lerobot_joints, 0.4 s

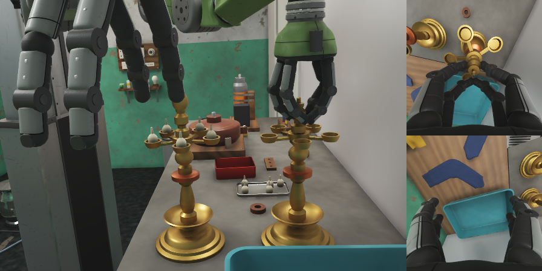R joints 46 -8 94 32 107 162 -29, 386 -513 342, 0 0 -100, 0 100 0, 126, tips 18 -74 147, 18 74 147, -18 74 147, -18 -74 147. L joints -38 26 42 41 127 139 12, 508 -142 252, 0 0 -100, 89 45 0, 19, tips 19 16 147, 18 -19 146, -18 -6 146, -18 4 146. Torso joints 820. Base. Camera 540 -766 391, -31 91 -27, 95 31 -6
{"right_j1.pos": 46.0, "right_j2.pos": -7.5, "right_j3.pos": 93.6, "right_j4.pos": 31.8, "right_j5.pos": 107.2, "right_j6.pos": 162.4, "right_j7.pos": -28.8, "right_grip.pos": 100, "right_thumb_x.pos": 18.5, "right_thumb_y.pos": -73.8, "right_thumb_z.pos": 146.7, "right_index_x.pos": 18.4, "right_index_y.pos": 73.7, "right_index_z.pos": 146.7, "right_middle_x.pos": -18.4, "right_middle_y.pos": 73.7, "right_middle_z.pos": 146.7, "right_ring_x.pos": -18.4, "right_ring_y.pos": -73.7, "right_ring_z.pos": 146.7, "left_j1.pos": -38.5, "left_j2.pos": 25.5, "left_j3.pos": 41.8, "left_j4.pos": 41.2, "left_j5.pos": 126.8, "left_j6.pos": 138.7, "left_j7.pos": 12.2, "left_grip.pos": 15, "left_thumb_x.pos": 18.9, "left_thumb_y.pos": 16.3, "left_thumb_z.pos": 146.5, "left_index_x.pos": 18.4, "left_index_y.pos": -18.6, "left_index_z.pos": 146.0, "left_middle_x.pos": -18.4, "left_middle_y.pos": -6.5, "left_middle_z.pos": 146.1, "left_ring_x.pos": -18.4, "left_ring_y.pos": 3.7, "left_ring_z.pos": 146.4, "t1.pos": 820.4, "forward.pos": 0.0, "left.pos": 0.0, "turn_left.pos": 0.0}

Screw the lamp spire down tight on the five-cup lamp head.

{"right_j1.pos": 46.0, "right_j2.pos": -7.8, "right_j3.pos": 93.9, "right_j4.pos": 31.9, "right_j5.pos": 107.1, "right_j6.pos": 162.5, "right_j7.pos": -28.8, "right_grip.pos": 100, "right_thumb_x.pos": 18.5, "right_thumb_y.pos": -73.8, "right_thumb_z.pos": 146.7, "right_index_x.pos": 18.4, "right_index_y.pos": 73.6, "right_index_z.pos": 146.7, "right_middle_x.pos": -18.4, "right_middle_y.pos": 73.6, "right_middle_z.pos": 146.7, "right_ring_x.pos": -18.4, "right_ring_y.pos": -73.6, "right_ring_z.pos": 146.7, "left_j1.pos": -39.5, "left_j2.pos": 20.1, "left_j3.pos": 51.1, "left_j4.pos": 36.2, "left_j5.pos": 128.4, "left_j6.pos": 136.5, "left_j7.pos": -28.2, "left_grip.pos": 3, "left_thumb_x.pos": 18.9, "left_thumb_y.pos": 0.0, "left_thumb_z.pos": 139.8, "left_index_x.pos": 18.4, "left_index_y.pos": 3.5, "left_index_z.pos": 136.5, "left_middle_x.pos": -18.4, "left_middle_y.pos": 14.8, "left_middle_z.pos": 134.2, "left_ring_x.pos": -18.4, "left_ring_y.pos": -19.3, "left_ring_z.pos": 133.3, "t1.pos": 820.4, "forward.pos": 0.0, "left.pos": 0.0, "turn_left.pos": 0.0}
